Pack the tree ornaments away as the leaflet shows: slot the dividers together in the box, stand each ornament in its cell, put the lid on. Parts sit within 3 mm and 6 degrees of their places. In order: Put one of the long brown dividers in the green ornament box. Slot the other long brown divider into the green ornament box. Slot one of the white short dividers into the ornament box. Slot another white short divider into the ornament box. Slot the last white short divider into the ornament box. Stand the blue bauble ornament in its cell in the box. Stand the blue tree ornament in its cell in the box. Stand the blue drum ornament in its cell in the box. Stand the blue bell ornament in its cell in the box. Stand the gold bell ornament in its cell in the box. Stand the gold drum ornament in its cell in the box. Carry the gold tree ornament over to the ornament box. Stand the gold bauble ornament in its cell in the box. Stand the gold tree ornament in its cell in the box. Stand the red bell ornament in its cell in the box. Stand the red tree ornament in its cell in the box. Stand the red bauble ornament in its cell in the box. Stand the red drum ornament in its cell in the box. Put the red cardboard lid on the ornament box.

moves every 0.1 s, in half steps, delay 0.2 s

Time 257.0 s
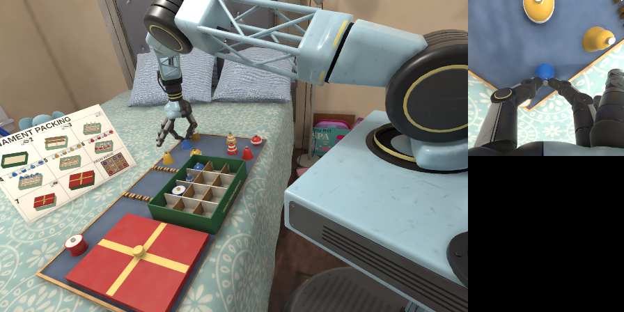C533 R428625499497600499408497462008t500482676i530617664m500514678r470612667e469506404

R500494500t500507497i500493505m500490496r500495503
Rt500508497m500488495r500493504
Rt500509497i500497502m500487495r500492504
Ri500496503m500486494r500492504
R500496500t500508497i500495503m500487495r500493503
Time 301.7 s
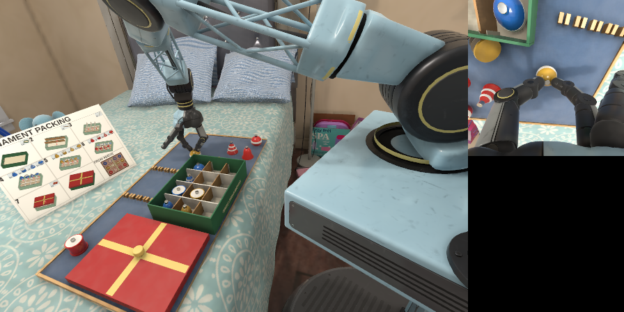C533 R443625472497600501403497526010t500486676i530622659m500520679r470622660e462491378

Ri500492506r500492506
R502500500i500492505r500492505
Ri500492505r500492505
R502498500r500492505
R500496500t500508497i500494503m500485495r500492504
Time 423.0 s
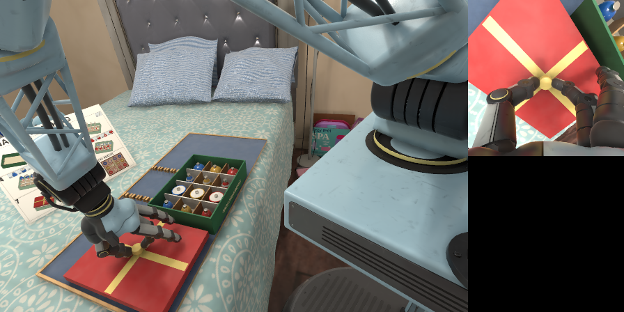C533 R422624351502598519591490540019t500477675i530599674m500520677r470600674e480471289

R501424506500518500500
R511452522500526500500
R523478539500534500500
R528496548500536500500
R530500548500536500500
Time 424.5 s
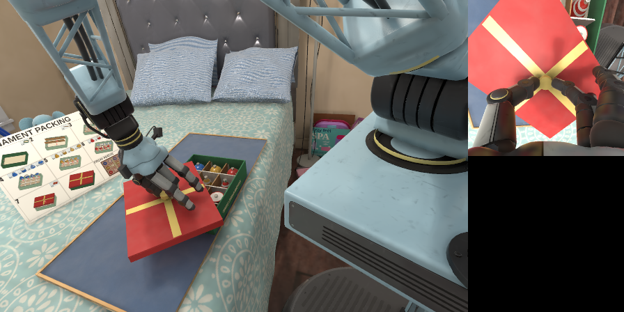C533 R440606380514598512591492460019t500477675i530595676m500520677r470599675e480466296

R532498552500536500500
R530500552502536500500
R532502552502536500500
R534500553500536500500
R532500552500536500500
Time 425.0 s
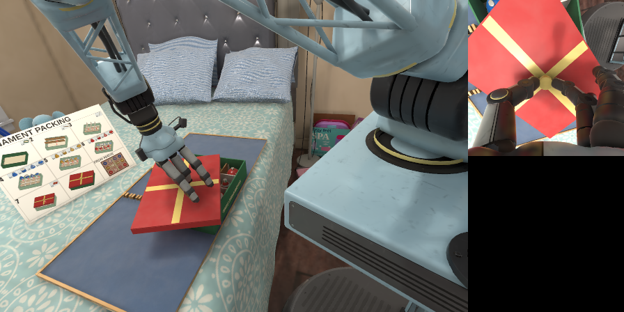C533 R449606394516598508572494431019t500477675i530595676m500520677r470599675e474469304

R530500548502536500500
R525500541502530500500
R520500533500522500500
R512500518500512500500
hold
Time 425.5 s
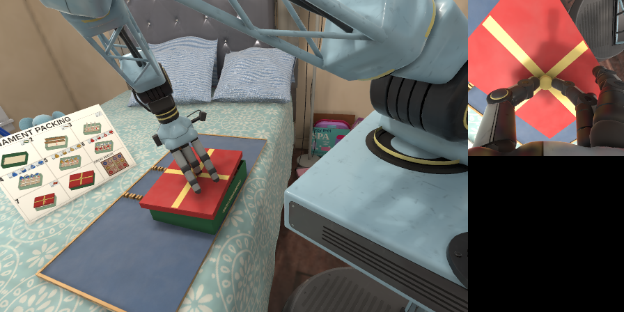C533 R457607407518598503546495411019t500477675i530595676m500520677r470599675e469473313

hold
hold
R500502500502502502500
R500508500
R500510500500500502500
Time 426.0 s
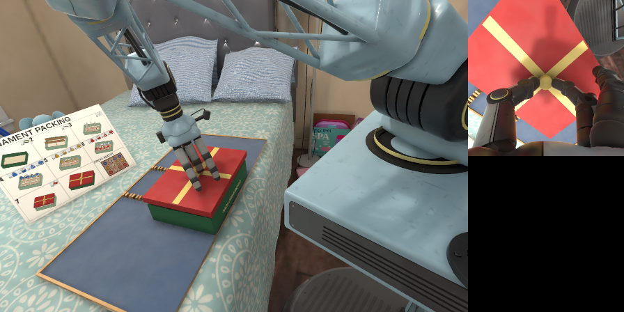C533 R458607409518598502541495409019t500477675i530595676m500520677r470599675e468474315

R500510500
R500508500
R500508502
R497504508
R497502512
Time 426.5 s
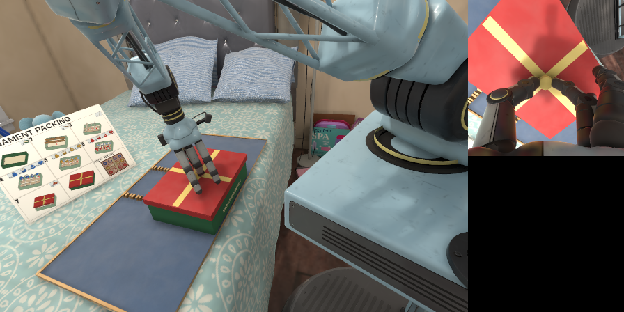C533 R458609409516599502540496409019t500477675i530595676m500520677r470599675e467474316

R497502508498500500500
R498504504
R500504502496500498500
R500506502
R500508502496500498500
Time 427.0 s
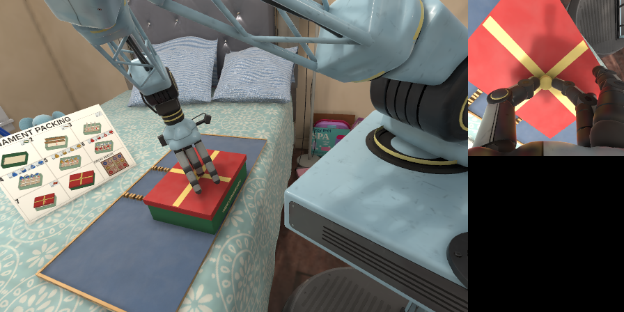C533 R458611411517599501540495409019t500477675i530595676m500520677r470599675e466476318

R500506500
hold
hold
hold
R502504498
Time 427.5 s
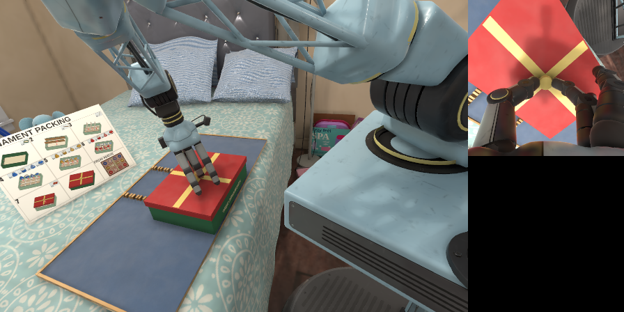C533 R457613411519598499540492409019t500477675i530595676m500520677r470599675e464478320

R502510496
R502510496
R500510498
R500508500
R500506500
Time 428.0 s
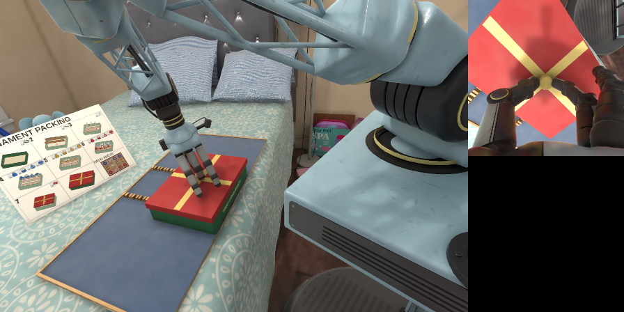C533 R458614410519598499540492409019t500477675i530595676m500520677r470599675e464478320

hold
hold
R500498500
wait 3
R500500500t500511496m500483494
R502502500t500502499m500497499
Rt500499500m500501500
hold
Rt500499500
Rt500499500m500501500
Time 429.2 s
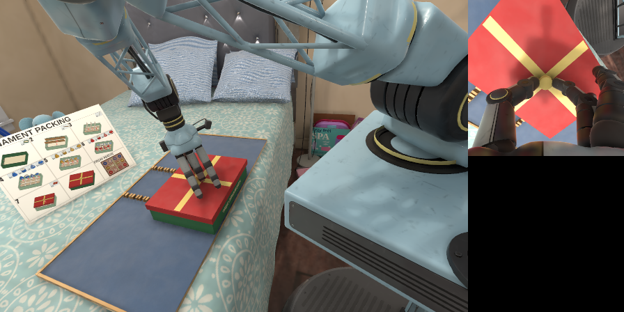C533 R458615410518598499540492409023t500475675i530595676m500522677r470599675e464479320

R500502500t500496500i500502499m500504500r500502499
Rt500492500i500513493m500509500r500512492
Rt500490500i500520489r500518488
Rt500490501i500517490m500505501r500519487
Rt500492501i500516489r500514490
Rt500494501r500508494
Ri500508494
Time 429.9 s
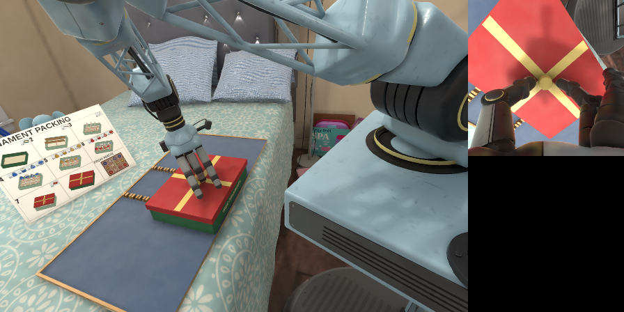C533 R458615410518598499540492409039t500468675i530612666m500530678r470616664e464479320

Rr500502498
Rt500496502i500502498
R500500502
R500490500t500497502i500501499r500501499
R500470500t500498501i500504496
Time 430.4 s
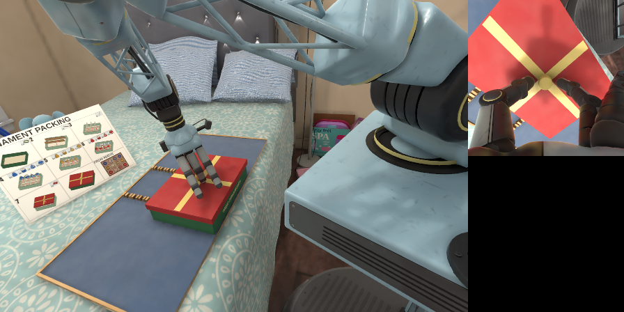C533 R458615410518598499540492409043t500465675i530624658m500531678r470624658e464479320

R504446500t500502500i500504496
R510424497t500504499
R517414494t500505499
R525410491i500503497
R534412488i500503497
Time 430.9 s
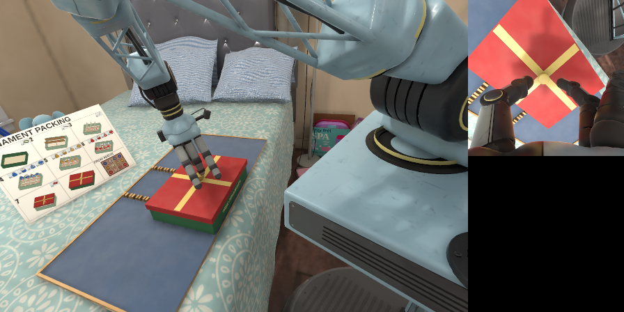C533 R459605410518598499540492409043t500464677i530622660m500531678r470625657e468472318

R536414486
R534422486
R528438489i500503497
R519458494
R508480497
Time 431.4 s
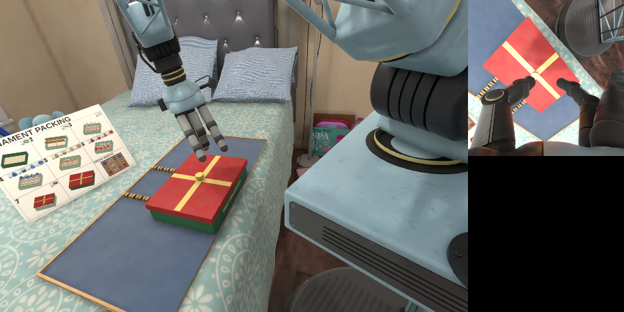C533 R467581407517598499540492409040t500467676i530621660m500531678r470625657e482456311

Ri500503497
hold
Ri500503497
Ri500503497
Ri500503497
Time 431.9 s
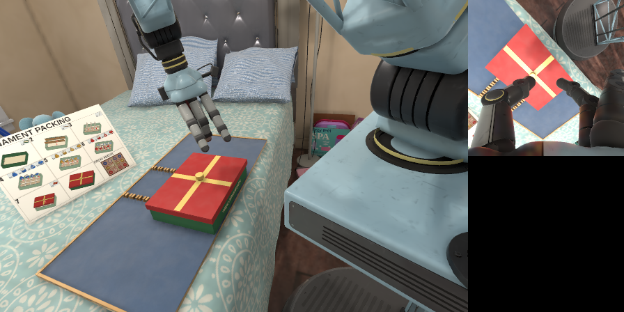C533 R469576406518598499540492409040t500467676i530619662m500531678r470625657e485453309

Ri500503497
hold
Ri500505496
hold
Ri500506495
Ri500505496
Ri500504496
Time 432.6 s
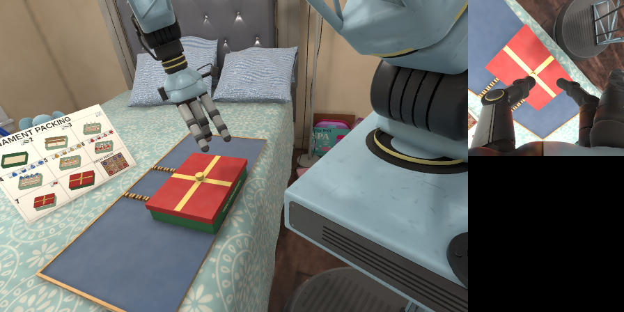C533 R469576406518598499540491409040t500467676i530620661m500531678r470625657e485453309

hold
hold
hold
hold
hold
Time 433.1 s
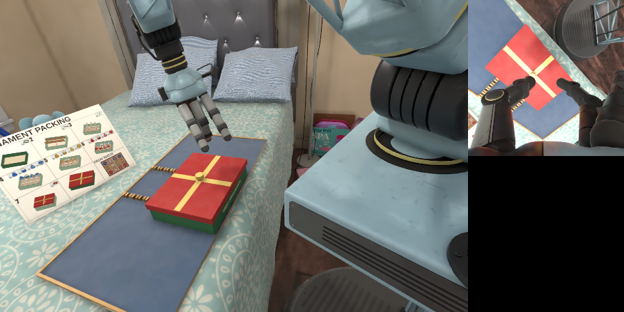C533 R469576406518598499540491409040t500467676i530624658m500531678r470625657e485453309

done
